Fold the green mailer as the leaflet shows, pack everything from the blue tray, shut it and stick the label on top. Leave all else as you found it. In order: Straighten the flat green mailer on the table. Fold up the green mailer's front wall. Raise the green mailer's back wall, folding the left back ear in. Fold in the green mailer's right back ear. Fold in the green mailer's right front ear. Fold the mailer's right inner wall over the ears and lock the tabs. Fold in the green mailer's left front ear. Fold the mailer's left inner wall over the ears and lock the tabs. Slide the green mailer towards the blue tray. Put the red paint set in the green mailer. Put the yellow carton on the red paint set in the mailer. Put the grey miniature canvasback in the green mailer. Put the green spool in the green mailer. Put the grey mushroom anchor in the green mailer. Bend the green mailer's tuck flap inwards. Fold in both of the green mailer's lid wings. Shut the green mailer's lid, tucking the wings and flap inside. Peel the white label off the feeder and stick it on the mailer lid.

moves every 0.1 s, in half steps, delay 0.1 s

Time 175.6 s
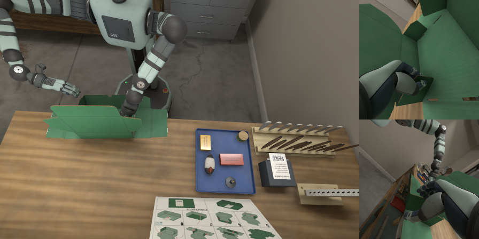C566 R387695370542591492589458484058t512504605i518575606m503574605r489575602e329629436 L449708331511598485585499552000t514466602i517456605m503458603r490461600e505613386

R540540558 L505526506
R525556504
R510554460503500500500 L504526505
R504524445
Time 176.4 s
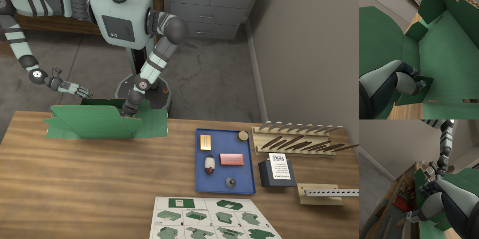C566 R395706371541591491589458481058t512504605i518574606m503574605r489575602e331632429 L449708331508598482585503553000t514466602i517456605m503459602r490461600e507614386

R493496508499502498500
R480502527498504497500
R458504531497504492500r500501500
R427502516498506487500
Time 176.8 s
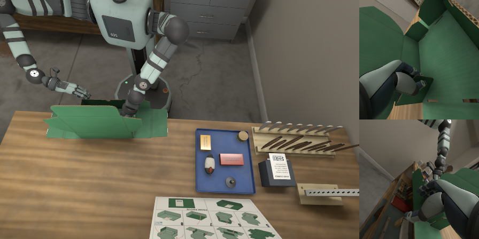C566 R393704370542590490588457480058t512504605i518574606m503574605r489575602e330632431 L449708331507598483585503553000t514466602i517456605m503458602r490460600e507614386

R406504500497510482500
R399506498496510481500
R400504496494510482500
R402502495494510482500e476564538
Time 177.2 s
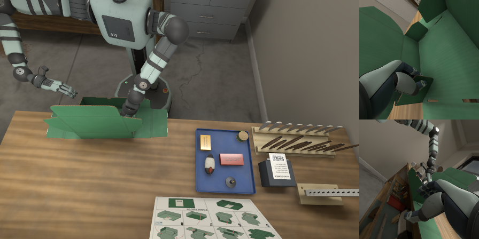C566 R375705372552584484581446477058t512504605i518574606m503574605r489575602e323640441 L449708331508598482585503553000t514466602i517456605m503458603r490460600e507614386

R410508492494510482500e481574529
R428522486494510482500
R444530482495510484500
R453536477494510485500
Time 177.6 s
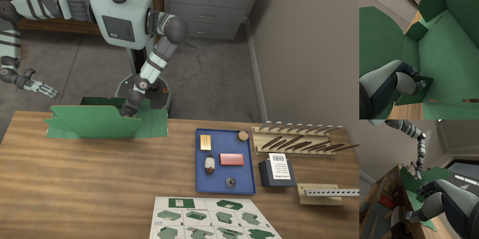C566 R355707371561575477571434474058t512504605i518574606m503574605r489575602e319655447 L449708331508598482585503553000t514466602i517456605m503458603r490460600e507615386

R461540477494510485500
R468544477494512485500
R476554478494510485500
R493576478494508489500
